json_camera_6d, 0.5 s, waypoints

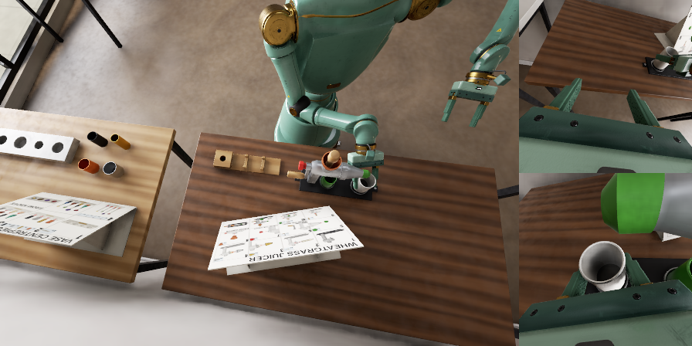R 390 42 894, 12 95 30, -99 11 3, 57. L 689 -180 834, -18 93 33, -97 -23 12, 80. Base. Camera 949, -5 -29 -96
{"right": {"position": [0.390, 0.042, 0.894], "rotation": [0.010, 0.305, -0.952, -0.993, 0.115, 0.026], "gripper": 0.057}, "left": {"position": [0.689, -0.180, 0.834], "rotation": [-0.191, 0.294, -0.936, -0.965, -0.230, 0.125], "gripper": 0.080}, "base": [0.000, 0.000, 0.000]}

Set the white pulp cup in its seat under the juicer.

{"right": {"position": [0.391, 0.045, 0.905], "rotation": [0.005, 0.296, -0.955, -0.993, 0.116, 0.031], "gripper": 0.047}, "left": {"position": [0.690, -0.181, 0.834], "rotation": [-0.195, 0.287, -0.938, -0.964, -0.233, 0.129], "gripper": 0.080}, "base": [0.000, 0.001, -0.001]}
